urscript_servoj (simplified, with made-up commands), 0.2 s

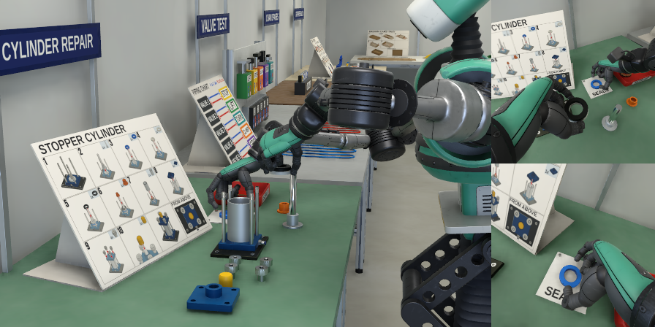R joints 44 42 -45 101 44 -59 52, 564 -112 27, 0 40 -92, 100 -1 0, 35, tips 15 13 112, 15 83 117, 6 44 74, -10 40 66, -21 40 59. L joints 113 53 -107 135 55 -54 106, 420 20 161, 0 -47 -89, -100 0 0, 28, tips 15 -17 124, 15 -76 125, 7 -45 63, -11 -43 56, -22 -42 51. Torso joints 266. Base. Camera 178 1563 525, 20 -96 -22, -98 -20 0
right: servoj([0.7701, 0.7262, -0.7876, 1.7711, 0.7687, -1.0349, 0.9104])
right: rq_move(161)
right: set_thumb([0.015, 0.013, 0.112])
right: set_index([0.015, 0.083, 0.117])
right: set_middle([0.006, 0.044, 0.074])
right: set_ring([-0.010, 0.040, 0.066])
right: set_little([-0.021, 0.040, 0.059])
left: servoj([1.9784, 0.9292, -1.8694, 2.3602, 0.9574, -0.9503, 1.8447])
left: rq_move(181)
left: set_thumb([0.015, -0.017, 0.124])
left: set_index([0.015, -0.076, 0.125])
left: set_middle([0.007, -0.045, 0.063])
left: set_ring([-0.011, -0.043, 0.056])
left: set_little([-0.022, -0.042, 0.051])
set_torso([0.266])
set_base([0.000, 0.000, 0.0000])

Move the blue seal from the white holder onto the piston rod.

right: servoj([0.7594, 0.7227, -0.7914, 1.7611, 0.7593, -1.0184, 0.9075])
right: rq_move(159)
right: set_thumb([0.015, 0.011, 0.111])
right: set_index([0.015, 0.082, 0.112])
right: set_middle([0.006, 0.044, 0.075])
right: set_ring([-0.010, 0.040, 0.067])
right: set_little([-0.021, 0.039, 0.059])
left: servoj([1.9786, 0.9293, -1.8693, 2.3600, 0.9584, -0.9503, 1.8443])
left: rq_move(221)
left: set_thumb([0.016, -0.030, 0.122])
left: set_index([0.016, -0.065, 0.123])
left: set_ring([-0.011, -0.043, 0.055])
set_base([0.000, 0.000, -0.0001])
